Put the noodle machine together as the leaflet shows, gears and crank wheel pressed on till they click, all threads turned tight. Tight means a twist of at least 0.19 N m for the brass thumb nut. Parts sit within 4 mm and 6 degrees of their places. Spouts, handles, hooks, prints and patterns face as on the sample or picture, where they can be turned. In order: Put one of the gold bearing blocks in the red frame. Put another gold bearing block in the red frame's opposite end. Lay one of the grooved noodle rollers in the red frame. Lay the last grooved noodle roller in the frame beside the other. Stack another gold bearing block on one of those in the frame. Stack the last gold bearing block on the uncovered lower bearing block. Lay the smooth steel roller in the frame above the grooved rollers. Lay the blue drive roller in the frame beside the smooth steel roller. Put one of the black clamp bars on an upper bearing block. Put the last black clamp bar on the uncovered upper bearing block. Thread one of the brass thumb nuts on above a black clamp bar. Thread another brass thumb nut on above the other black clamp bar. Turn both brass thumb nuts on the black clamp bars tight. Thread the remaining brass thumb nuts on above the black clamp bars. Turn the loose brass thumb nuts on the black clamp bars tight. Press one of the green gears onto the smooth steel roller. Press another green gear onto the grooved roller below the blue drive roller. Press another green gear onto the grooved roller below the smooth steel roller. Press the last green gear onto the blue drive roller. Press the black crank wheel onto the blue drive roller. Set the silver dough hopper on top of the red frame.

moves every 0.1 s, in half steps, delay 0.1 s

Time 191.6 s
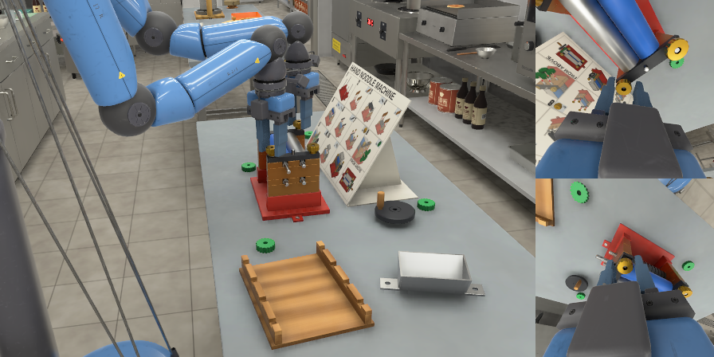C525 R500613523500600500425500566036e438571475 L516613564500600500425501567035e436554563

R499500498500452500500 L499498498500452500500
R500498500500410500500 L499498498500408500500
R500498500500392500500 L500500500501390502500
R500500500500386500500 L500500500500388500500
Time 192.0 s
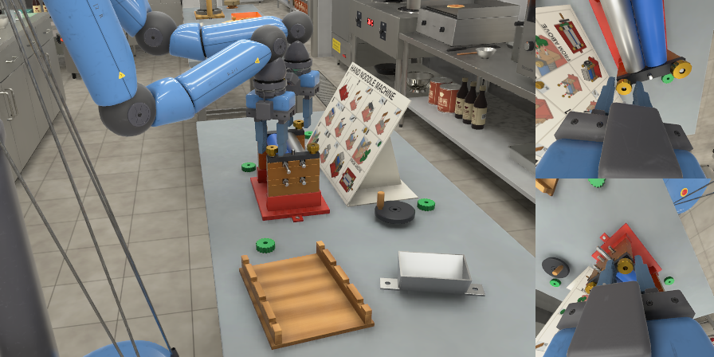C525 R500613523500600500403500526036e438571475 L516613564500600500403500526035e436554563

R500500500500386500500 L500500500500386500500
R498500501500388500500 L500500500500386500500
R498500501500386500500 L500498500500388500500
R500500500500386500500 L499500498500388500500
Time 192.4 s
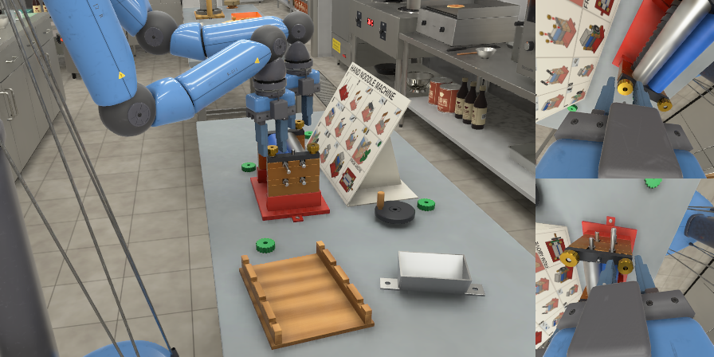C525 R500613523500600500417500443036e438571475 L516613564500600500417500444035e436554563

R500498500500386500500 L497500499500386500500
R500498500500386500500 L500498500500386500500
R500500500500388500500 L500500500500386500500
R500500500500388500500 L500500500500386500500
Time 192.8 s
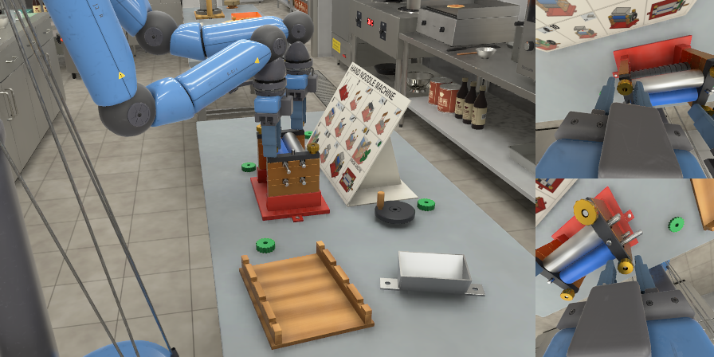C525 R500613523500600500490500401036e438571475 L516613564500600500489500401035e436554563

R499500498500386500500 L500500500500386500500
R499498498500386500500 L500498500500386500500
R500498500500386500500 L500498500500388500500
R500500500500386500500 L500498500500388500500
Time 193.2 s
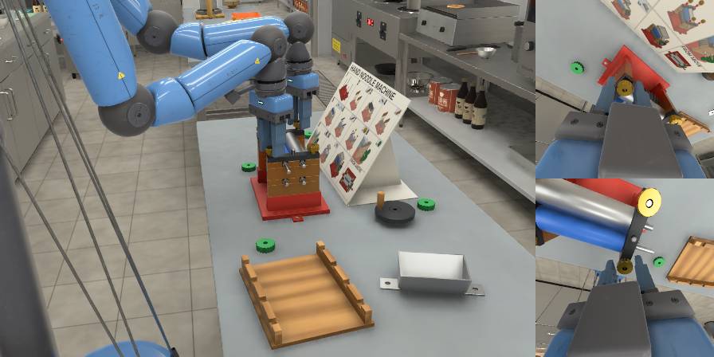C525 R500613523500600500569500427036e437571475 L516613564499600500568501427035e437553563

R500500500500386500500 L498500501499386498500
R500500500500388500500 L498500501499386498500
R498500501499388498500 L499500498500386500500
R498500501499386498500 L500500500500386500500
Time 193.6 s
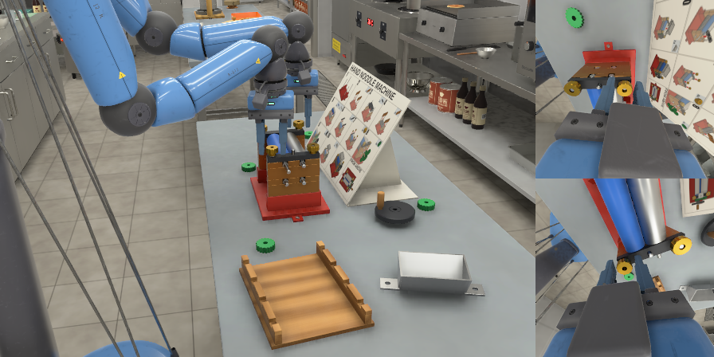C525 R500613523500600500600500505036e438570475 L516613564500600500600500505035e436554563

R500498500500386500500 L500500500500388500500
R500498500500386500500 L500500500500386500500
R499500498500386500500 L500498500500386500500
R499500498500394500464 L500498500500394500465
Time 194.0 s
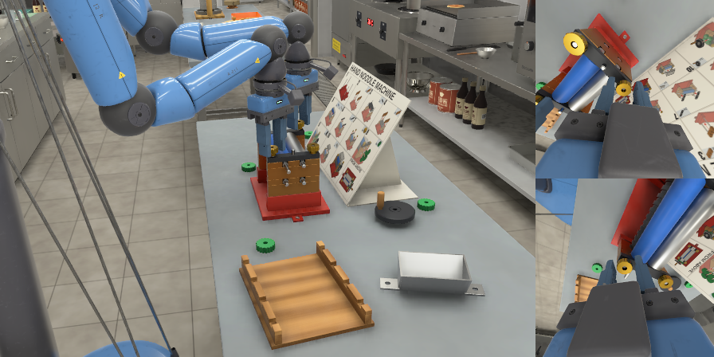C525 R500613523500600500561500579036e438570475 L516613564500600500562500579035e436554563

R500500500500434500500 L499500498500434500500
hold
hold
L500498500500500500500
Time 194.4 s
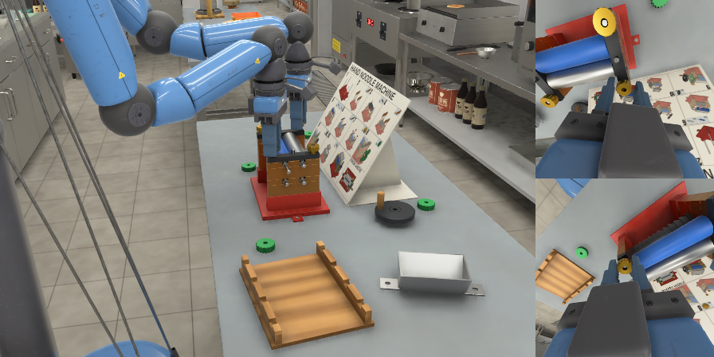C525 R500613523500600500525500597026e438570475 L516613564500600500526500597029e436554563

hold
R500498500500508500500 L499498503500508500500
R500498500500548500500 L499498503500548500500
R500498500500590500500 L501498502500590500500
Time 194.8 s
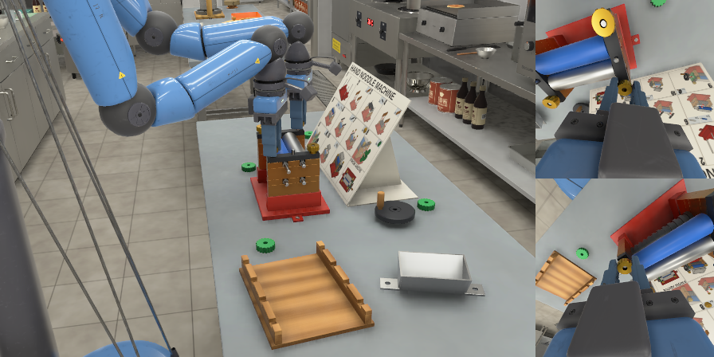C525 R500613523500600500533500595026e438571475 L516613564500600500533500594026e436554563

R500498500500610500500 L501498502500610500500
R500498500500614500500 L499498503500614500500
R500498500500612500500 L499498503500614500500
R500500500500612500500 L499498503500614500500
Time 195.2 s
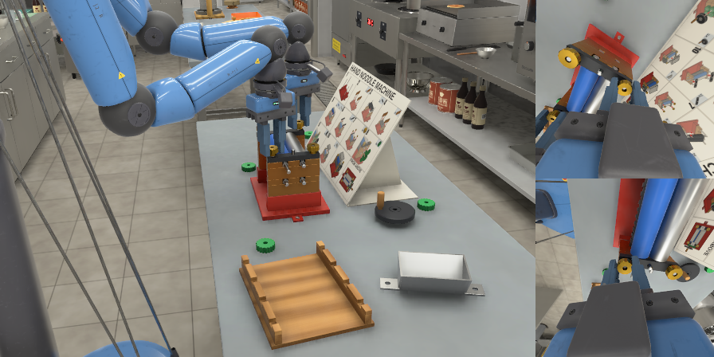C525 R500613523500600500591500541026e438571475 L516613564500600500591500541026e436554563

R500500500500614500500 L499500503500614500500
R500500500500614500500 L498500501500616500500
R501500502500614500500 L499500503500616500500
R501500502500614500500 L499500503500614500500
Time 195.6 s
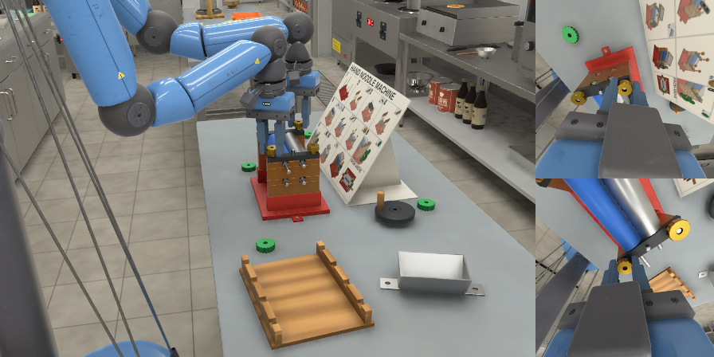C525 R500613523500600500590500457026e438571475 L516613564500600500590500457026e436554563

R501500502500614500500 L499500503500614500500
R501500502500614500500 L499500503500614500500
R501500502500614500500 L499500503500614500500
R500500500500614500500 L499500503500614500500
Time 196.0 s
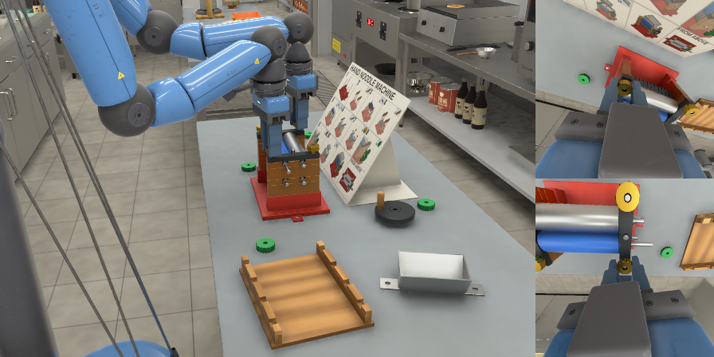C525 R500613523500600500526500403026e437571475 L516613564500600500526500404026e437554563

R502500499500614500500 L499500503500614500500
R502500499500612500500 L499500503500614500500
R502500499500612500500 L499500503500614500500
R502500499500614500500 L499500503500614500500
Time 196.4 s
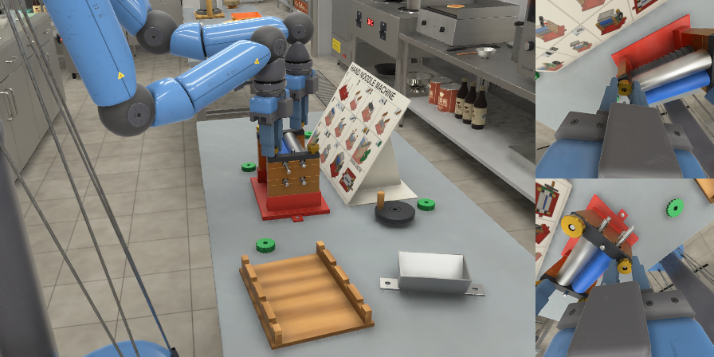C525 R500613523500600500444500417026e437571475 L516613564500600500444500417026e436554563

R502500499500614500500 L499500503500616500500
R500500500500614500500 L499500503500614500500
R500500500500614500500 L499500503500614500500
R500500500500614500500 L499500503500614500500
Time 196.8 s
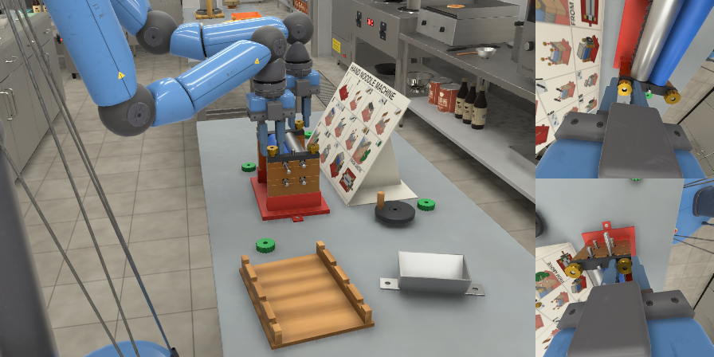C525 R500613523500600500401500489026e438571475 L516613564500600500401500489026e436554563

R500500500500614500500 L499500503502614499500
R500500500500606500500 L499500503502606499500
R500500500500566500500 L499500503500566500500
L499500503500524500500
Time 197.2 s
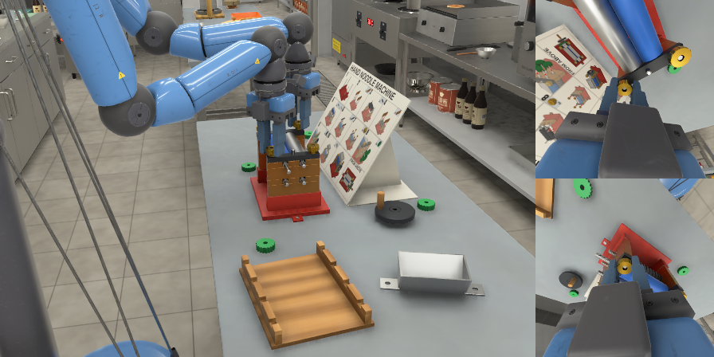C525 R500613523500600500422500563026e438571475 L516613564500600500422500563026e436554563

hold
R500500500500500500500
R500500500500500500510 L499500503500500500510
R500500500500500500509
hold
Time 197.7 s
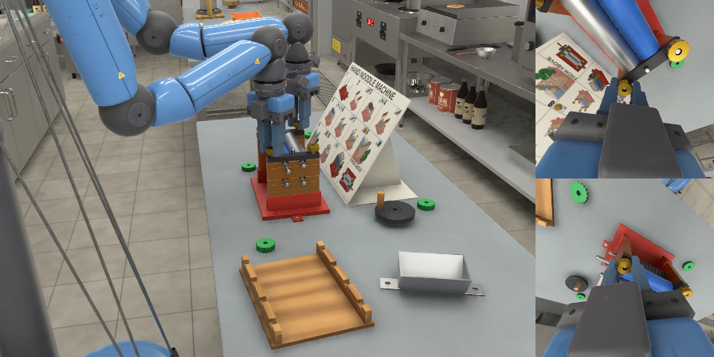C525 R500614523500600500425500566026e438571475 L516613564500600500425500566026e436554563

hold
R500498500500492500500 L500498500500492500500
R500498500500452500500 L500498500500452500500
R500498500500410500500 L500500500500410500500
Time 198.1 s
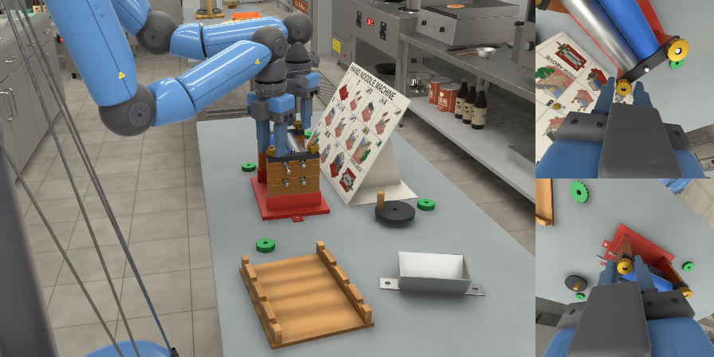C525 R500614523500600500423500564035e438571475 L516613564500600500424500565036e436554563

R499500498500390500500 L499500498500390500500
R500500500500386500500 L499500498500386500500
R498500501500386500500 L500500500500386500500
R498498501500388500500 L500500500500388500500
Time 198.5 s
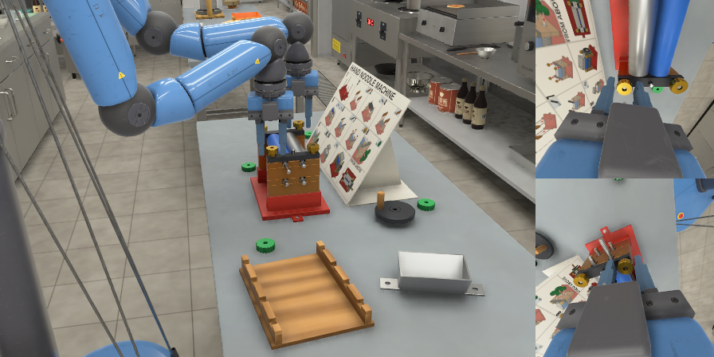C525 R500614523500600500400500493035e438571475 L516613564500600500400500494036e436554563

R500500500500388500500 L500498500500386500500
R500500500500386500500 L500498500500386500500
R500500500500386500500 L500498500500388500500
R499498498500386500500 L498500501500388500500
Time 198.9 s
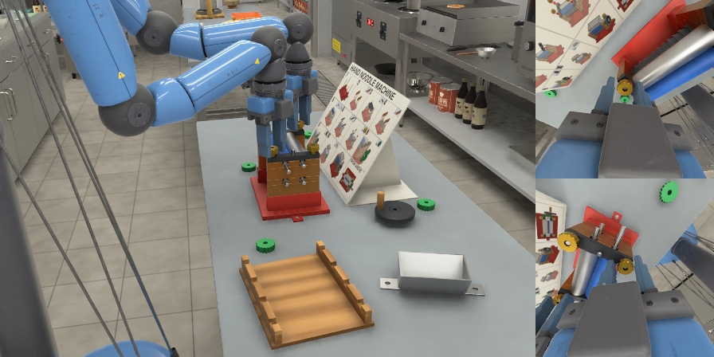C525 R500614523500600500440500420035e438571475 L516613564500600500440500420036e436554563

R499498498500386500500 L498500501500386500500
R500500500500386500500 L500500500500386500500
R500500500500388500500 L499498498500386500500
R500500500500388500500 L499498498500386500500
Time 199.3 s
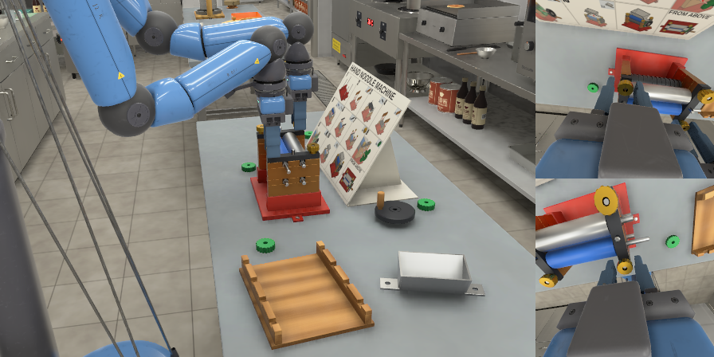C525 R500613523500600500522500402035e437571475 L516613564500600500521500402036e436554563

R500500500500386500500 L500500500500386500500
R500500500500386500500 L500500500500388500500
R500498500500386500500 L500500500500386500500
R498498501500386500500 L500500500499386498500
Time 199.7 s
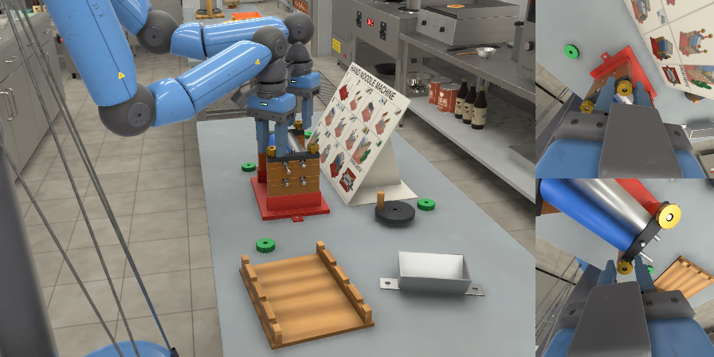C525 R500614523500600501588500453035e438571475 L516613564500600500588501452036e437553563

R498500501499386498500 L500498500499386498500
R500500500499388498500 L498498501500388500500
R500498500500388500500 L500500500500388500500
R500498500500386500500 L499500498500386500500
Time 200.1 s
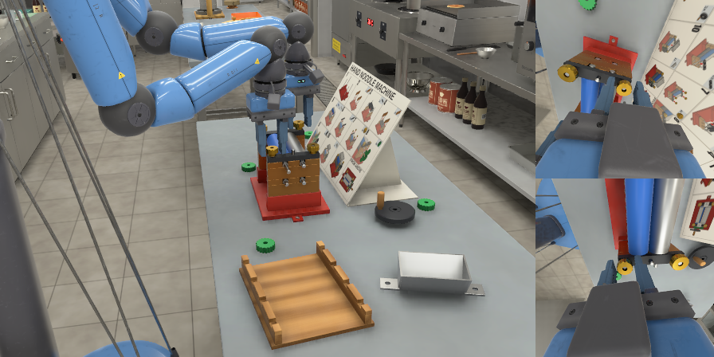C525 R500614523500600500593500536035e438571475 L516613564500600500593500536036e436554563

R499500498500386500500 L499500498500386500500
R499500498500394500465 L500500500500394500464
R500500500500434500500 L500500500500434500500
hold
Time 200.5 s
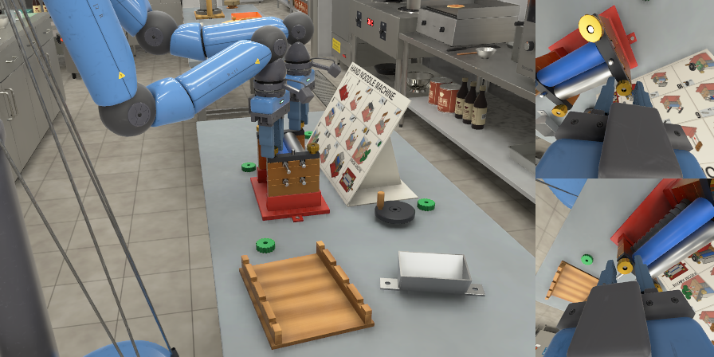C525 R500613523500600500535500594035e438571475 L516613564500600500535500594036e436554563

hold
R498498501500500500500 L500498500500500500500
hold
hold
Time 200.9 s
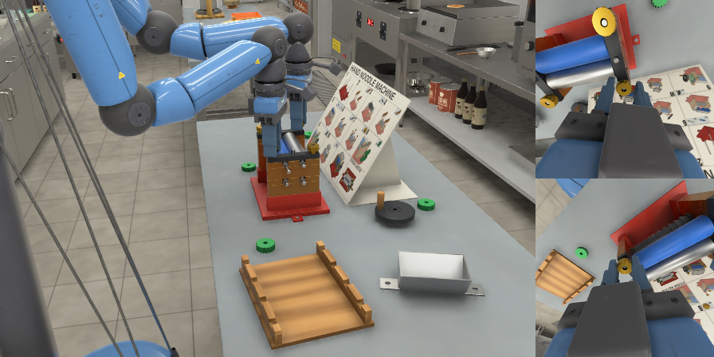C525 R500614523500600500526500597026e438571475 L516613564500600500526500597036e436554563

hold
R500498500500508500500 L499500503500508500500
R500500500500548500500 L499500503500548500500
R500500500500590500500 L499500503500590500500
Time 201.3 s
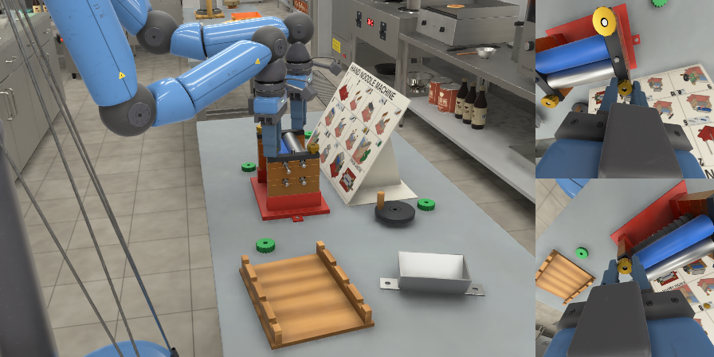C525 R500614523500600500528500596026e438570475 L516613564500600500528500596026e437554563

R500500500500610500500 L499500503500610500500
R500500500500614500500 L499500503500614500500
R500500500500614500500 L499500503500614500500
R500500500500612500500 L499500503500616500500
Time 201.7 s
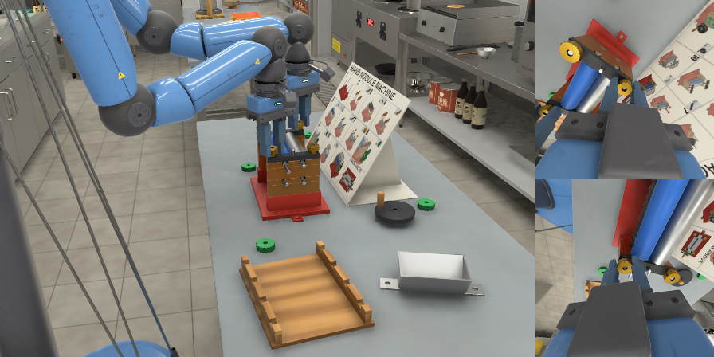C525 R500614523500600500586500550026e438571475 L516613564500600500586500551026e437553563

R501500502500612500500 L499500503500616500500
R501500502500614500500 L499500503500614500500
R501500502500614500500 L499500503500614500500
R501500502500614500500 L499500503500616500500
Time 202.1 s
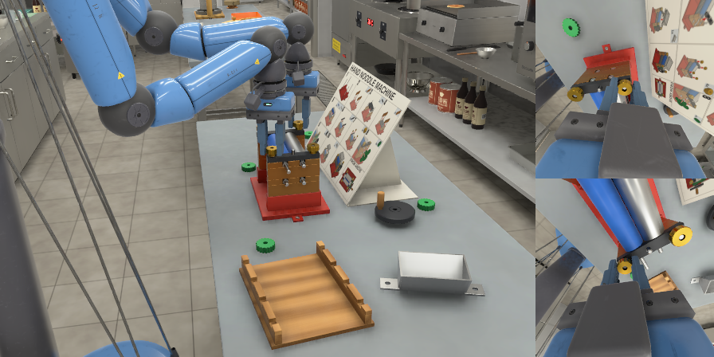C525 R500614523500600500595500467026e438571475 L516613564500600500595500468026e437554563

R501500502500614500500 L499500503500616500500
R501500502500614500500 L499500503500614500500
R501500502500614500500 L499500503500614500500
R503500501500612500500 L499500503500614500500
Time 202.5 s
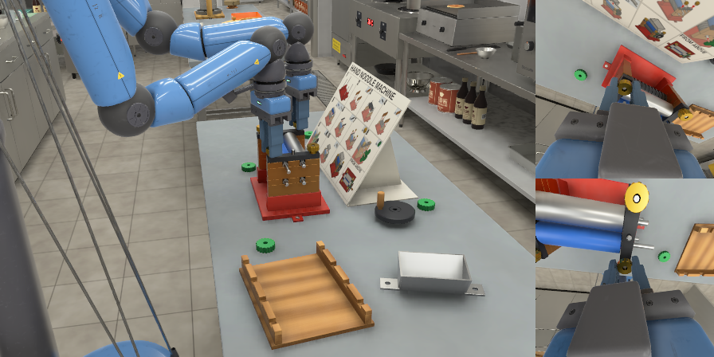C525 R500614523500600500536500407026e437571475 L516613564500600500537500407026e436554563

R503500501500612500500 L501500502500616500500
R503500501500614500500 L501500502500616500500
R502500499500614500500 L501500502500614500500
R502500499500614500500 L501500502500612500500
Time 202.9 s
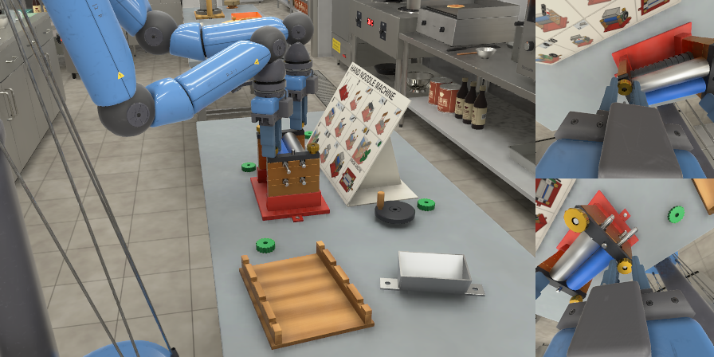C525 R500614523500600500453500412026e437571475 L516613564500600500453500412026e436554563

R502500499500614500500 L501500502500614500500
R502500499500614500500 L499500503500614500500
R502500499500614500500 L499500503500614500500
R500500500500614500500 L499500503500614500500
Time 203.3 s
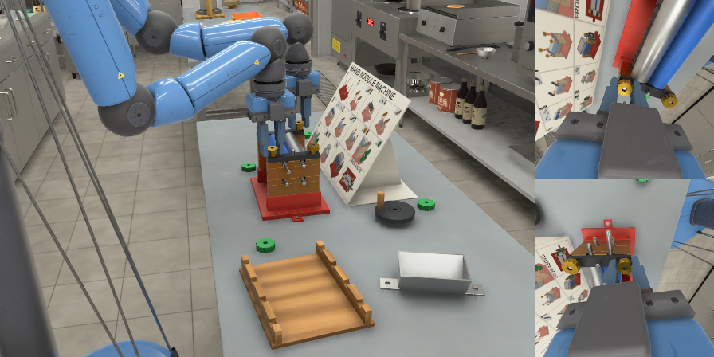C525 R500614523500600500402500478026e437571475 L516613564500600500402500478026e436554563

R500500500500614500500 L498500501500614500500
R500500500500606500500 L498500501500606500500
R499500498500566500500 L498500501500566500500
hold
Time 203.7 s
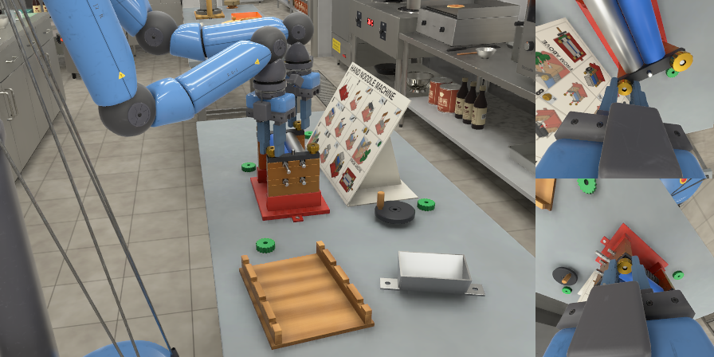C525 R500614523500600500419500558026e438571475 L516614564500600500419500558026e436554563

hold
hold
R500500500500500500510 L498500501500500500510
R500500500500500500509
hold
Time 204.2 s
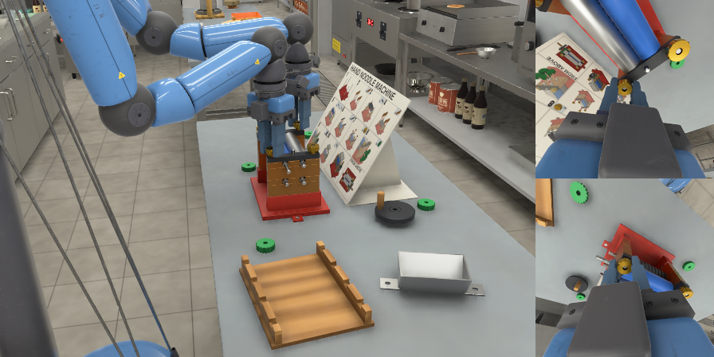C525 R500614523500600500425500566026e438571475 L516614564500600500425501567026e436554563

hold
hold
hold
R499498498500474500500 L500500500500474500500
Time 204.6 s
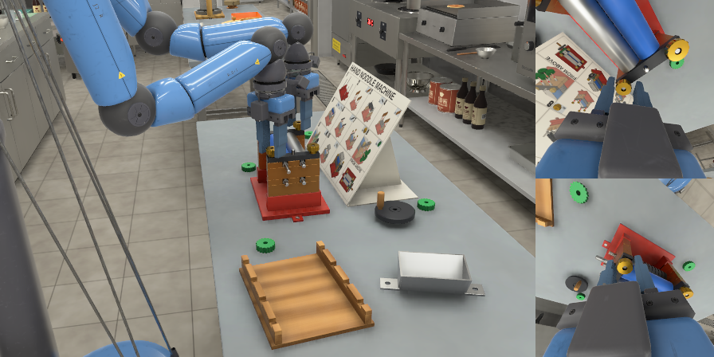C525 R500614523500600500425500566035e438571475 L516614564500600500425500566036e436554563

R499498498500428500500 L500498500500428500500
R500500500500398500500 L500498500500396500500
R500500500500388500500 L500500500500388500500
R500498500500386500500 L500500500501388502500
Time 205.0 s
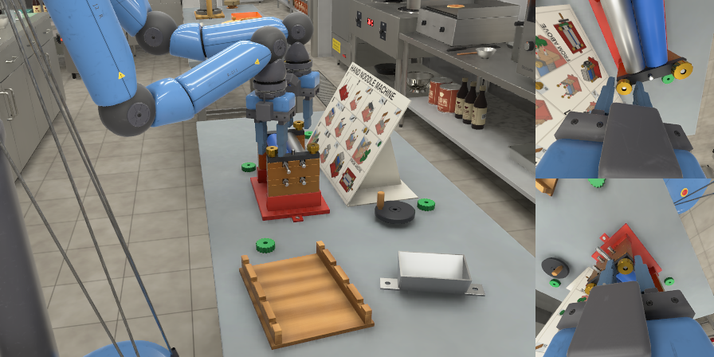C525 R500614523500600500403500526035e438571475 L516613564500600500403500526036e436554563

R500498500500386500500 L500500500501386502500
R500500500500388500500 L500498500500386500500
R498500501500388500500 L499500498500388500500
R498500501500386500500 L497500499500388500500
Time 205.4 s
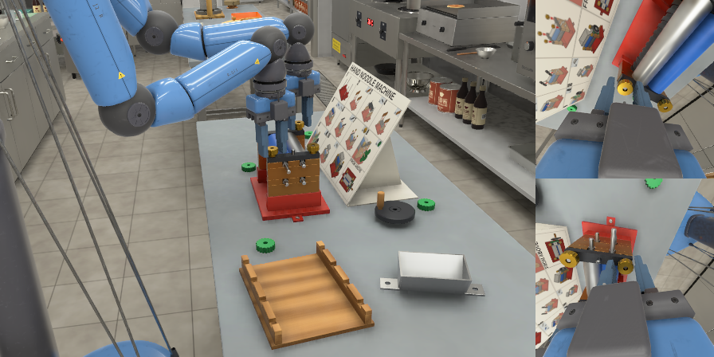C525 R500614523500600500417500443035e437571475 L516614564500600500418500443036e437554563

R500500500500386500500 L500498500500386500500
R500500500500386500500 L500498500500386500500
R500500500500386500500 L500500500500386500500
R500498500500388500500 L500500500500386500500
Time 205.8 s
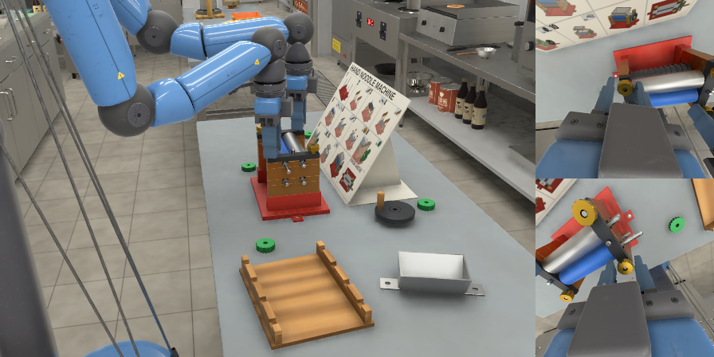C525 R500614523500600500490500401035e437571475 L516613564500600500489500401036e437553563

R499498498500388500500 L500500500500386500500
R499500498500386500500 L500500500500388500500
R500500500500386500500 L497500499500388500500
R500500500500386500500 L498498501500386500500
